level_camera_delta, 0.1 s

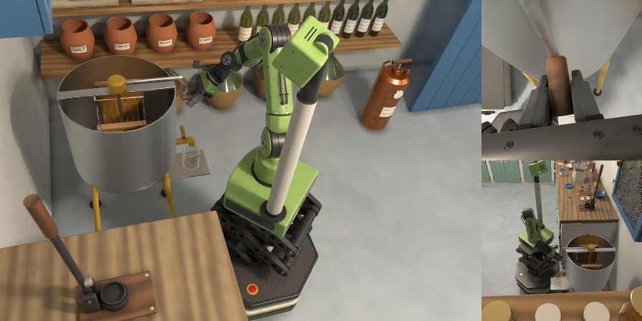R -67 1163 1247, -65 74 -18, -27 0 96, 26. Camera 2001, 8 77 64, 99 -11 0

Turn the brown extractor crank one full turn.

R500499499501500500534
